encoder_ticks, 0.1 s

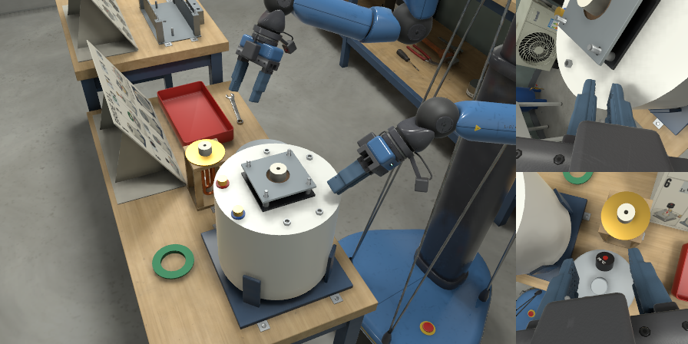R joints 27 -7 116 22 -85 -41, 463 -322 1014, 51 15 -85, 28 -96 0, 56. L joints -32 -17 112 -17 -45 -42, 459 28 1000, 76 -24 -61, -65 -26 -71, 16. Torso joints 836. Base. Camera 955 526 1691, -38 -61 -69, -85 52 1
2360,1967,3366,2295,1084,1581,56,1679,1855,3325,1857,1539,1566,16,836,0,0,2048

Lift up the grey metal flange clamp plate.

2360,1967,3365,2294,1084,1581,56,1639,1830,3277,1700,1687,1654,16,836,0,0,2048
